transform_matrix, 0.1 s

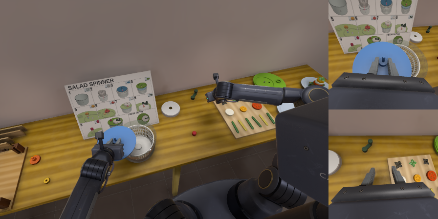R 574 -215 134, 56 -22 -80, -7 -97 22, 48. L 421 338 167, 77 -20 -60, -25 -97 0, 24. Base. Camera -1 212 840, 62 -15 -77, -26 -97 -2
right matrix: 0.828 -0.071 0.555 0.574 0.063 -0.974 -0.219 -0.215 0.556 0.216 -0.802 0.134; gripper: 0.048
left matrix: 0.583 -0.255 0.771 0.421 -0.156 -0.967 -0.201 0.338 0.797 -0.003 -0.604 0.167; gripper: 0.024
base: 0.000 0.000 0.000

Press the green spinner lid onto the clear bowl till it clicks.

right matrix: 0.801 -0.184 0.570 0.588 -0.019 -0.959 -0.282 -0.271 0.599 0.215 -0.772 0.129
left matrix: 0.583 -0.258 0.770 0.421 -0.158 -0.966 -0.204 0.338 0.797 -0.002 -0.604 0.168; gripper: 0.019
